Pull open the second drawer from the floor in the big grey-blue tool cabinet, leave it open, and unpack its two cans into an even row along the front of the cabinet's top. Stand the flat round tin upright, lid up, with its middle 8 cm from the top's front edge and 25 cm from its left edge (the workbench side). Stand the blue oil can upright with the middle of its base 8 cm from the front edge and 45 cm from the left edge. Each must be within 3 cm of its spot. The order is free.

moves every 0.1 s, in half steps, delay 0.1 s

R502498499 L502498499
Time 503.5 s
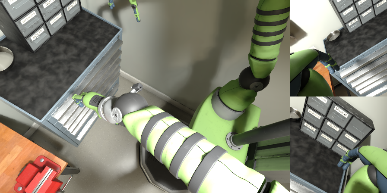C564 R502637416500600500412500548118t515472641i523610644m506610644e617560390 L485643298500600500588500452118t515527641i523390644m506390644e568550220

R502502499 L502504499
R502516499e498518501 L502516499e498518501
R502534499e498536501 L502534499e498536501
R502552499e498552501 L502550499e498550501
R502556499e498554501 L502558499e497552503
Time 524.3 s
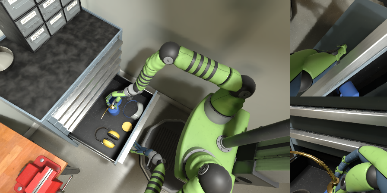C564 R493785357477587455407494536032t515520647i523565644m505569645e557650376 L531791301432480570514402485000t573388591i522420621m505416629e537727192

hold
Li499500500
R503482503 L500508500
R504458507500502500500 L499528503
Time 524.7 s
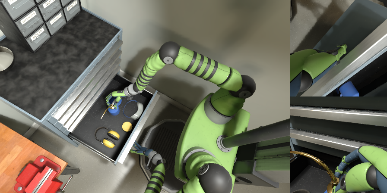C564 R493785357477587455407494535032t515520647i523565644m505569645e557650376 L531791301432480570514402485000t573388591i523421622m505416629e537726192

R506424513500506500500 L503540497
R508398518500510500500e523406499 L519540488
R509380522500510500500e530392497 L537526471
R512372524500510500500 L552508460499500503500
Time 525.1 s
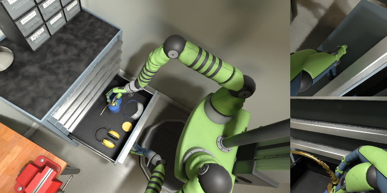C564 R494772360475587456408493539032t516520647i523565644m505569645e559639377 L532798300432480570514402485000t573388591i522421622m505416629e539729193

R512370524500512500500 L551480457496506508500
R512370524500512500500 L537452463493512517500
R512370524500512500500 L516430472489518526500
R510370524500510500500e565396494 L502418480487522531500
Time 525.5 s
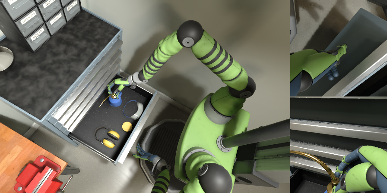C564 R496749364472586458411493546032t516520647i523565644m505569645e567618376 L540793293436478574519403487000t573388591i522421622m505416629e541728188

R508370525500510500500t503539496m501479490 L493414485486524534500
R505370523500510500500 L490418488486526536500
R504370526500512500500 L485428492488526535500e443430499
R504370526500510500500 L482438495488526535500
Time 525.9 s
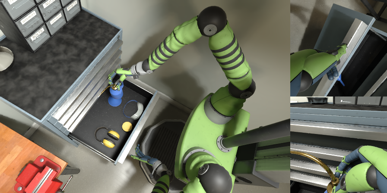C564 R496726369469586460415493552032t515520647i523565644m505569645e579600375 L540779291453474584538408492000t573388591i522421622m505416629e533716185

R502370527500510500500 L477452501487526533500
R500370527500510500500 L477466505486524534500
R498370528500510500500 L471478509486524534500
R494370529500510500500 L468486512486524536500
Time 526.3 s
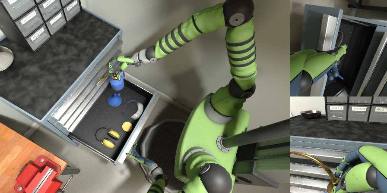C564 R496703373467587463418493557032t515520647i523565644m505569645e595586375 L537770292473474593555417492000t573388591i522421622m505416629e524704186

R493370530500510500500 L467492515486526536500
R491370530500510500500 L467494517486526534500
R489372531500508500500 L467496517486524534500
R484374535500508500500 L468494518486524534500
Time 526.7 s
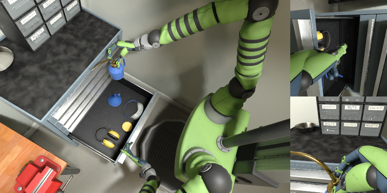C564 R494680379464587465422494562032t515520647i523565644m505569645e608577373 L532769294494479598570430489000t573388591i522421622m505416629e516696191

R471382543500508500500 L468494518486524534500
R454394552500508500500 L469492520486526534500
R434420563500506500500t502540496i497476491 L471492522486526534500
R415446571e446540542 L474490523486526534500
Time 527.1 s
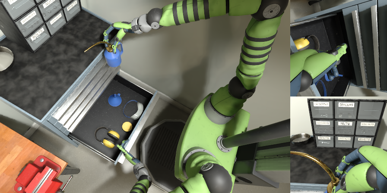C564 R488660387463587466425494566032t515520647i523565644m505569645e614575374 L527769298513488598581445483000t573388591i522421622m505416629e510688197

R404474574501502502500e427556548 L474490523486524534500
R398492576 L476488524486524534500
R401504573 L479486526486524534500
R408508567 L481484527486524534500
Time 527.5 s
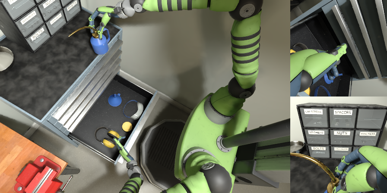C564 R470656400463587467426494567031t514521647i524565644m506570645e603583381 L523768302529502596588461474000t573388591i522421622m505416629e504680203

R429518554499502503500 L481484527486526534500
R455532535 L482484529486526534500
R480544517t505539496m500477489 L484484528486526534500
R493544504 L486482530487524533500
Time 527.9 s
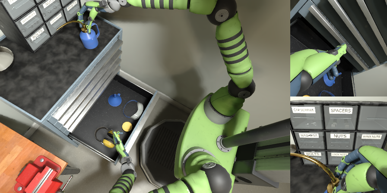C564 R457661409463586466426494567031t514521647i524565644m506570645e590596387 L520767307542518589590477462000t573388591i522421622m505416629e500670211

R501538502 L486482530487524533500
R503530501 L487482531486524534500
R504520501 L487482531486526534500
L487482531486526534500
